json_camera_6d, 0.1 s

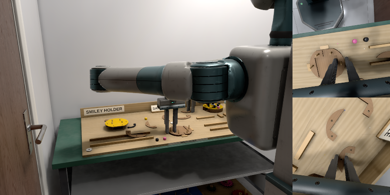R 277 78 1492, 2 96 27, -67 -19 72, 22. L 122 162 1191, 1 96 27, -96 8 -26, 28. Base. Camera 1334, -1 -96 -28
{"right": {"position": [0.277, 0.078, 1.492], "rotation": [-0.742, 0.193, -0.642, -0.670, -0.191, 0.717], "gripper": 0.022}, "left": {"position": [0.122, 0.162, 1.191], "rotation": [0.268, 0.257, -0.928, -0.963, 0.085, -0.255], "gripper": 0.028}, "base": [0.000, 0.000, 0.000]}

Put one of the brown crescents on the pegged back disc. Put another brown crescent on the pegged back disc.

{"right": {"position": [0.276, 0.068, 1.486], "rotation": [-0.733, 0.195, -0.651, -0.680, -0.188, 0.709], "gripper": 0.016}, "left": {"position": [0.122, 0.151, 1.187], "rotation": [0.268, 0.257, -0.928, -0.963, 0.085, -0.255], "gripper": 0.037}, "base": [0.000, 0.000, 0.000]}
